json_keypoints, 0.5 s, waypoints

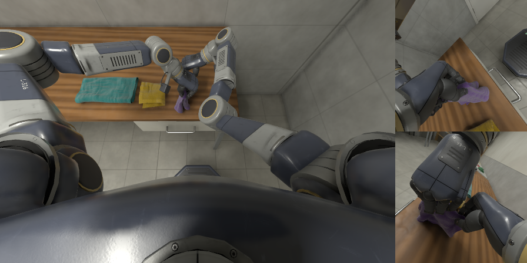R 558 53 911, -7 25 -97, 0 97 25, 2, tips 16 34 125, 21 53 126, 2 48 126, -13 47 122, -27 49 109. L 470 52 911, 8 21 -97, 1 98 21, 5, tips 15 -31 125, 22 -50 126, 2 -50 126, -13 -48 122, -28 -49 109. Base. Head 0 69. Camera 90 1 1444, 36 0 -93, 0 -100 0
{"right": {"points": [566.3, 22.8, 1027.1, 558.3, 42.2, 908.4, 558.3, 63.2, 913.9], "thumb": [16.5, 33.7, 124.5], "index": [21.3, 53.2, 126.5], "middle": [2.0, 47.6, 125.6], "ring": [-12.5, 46.9, 121.8], "little": [-27.1, 48.9, 109.4]}, "left": {"points": [459.9, 26.6, 1027.7, 469.9, 64.1, 913.5, 469.7, 40.2, 908.3], "thumb": [15.0, -30.9, 125.1], "index": [21.7, -50.3, 125.7], "middle": [2.0, -50.5, 126.0], "ring": [-13.3, -48.3, 122.1], "little": [-27.5, -48.9, 109.5]}, "base": [0.0, 0.0, 0.000], "head": [-0.001, 1.201]}

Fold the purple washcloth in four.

{"right": {"points": [566.8, -22.7, 999.6, 558.6, 4.6, 882.6, 558.5, 23.6, 888.8], "thumb": [19.1, 67.3, 109.4], "index": [18.8, 29.2, 116.0], "middle": [4.8, 39.0, 120.3], "little": [-27.0, 48.9, 109.4]}, "left": {"points": [459.4, -19.3, 1000.5, 469.6, 23.2, 888.2, 469.5, 4.0, 882.8], "thumb": [18.7, -67.8, 108.7], "index": [18.5, -29.8, 115.5], "middle": [4.7, -39.5, 120.4], "ring": [-12.8, -47.5, 121.2], "little": [-27.0, -49.2, 109.3]}, "base": [0.2, 0.0, 0.000], "head": [0.000, 1.199]}
